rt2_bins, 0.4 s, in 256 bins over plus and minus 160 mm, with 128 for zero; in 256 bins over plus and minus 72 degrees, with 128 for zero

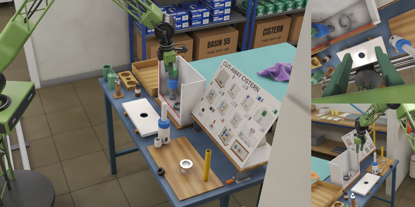R 891 107 1067, 9 9 -99, 35 -94 -6, 48. Base. Camera 961 -1390 1908, -7 83 -56, 100 9 0

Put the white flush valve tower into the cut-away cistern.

0 122 43 133 121 135 101 136 128 128 128
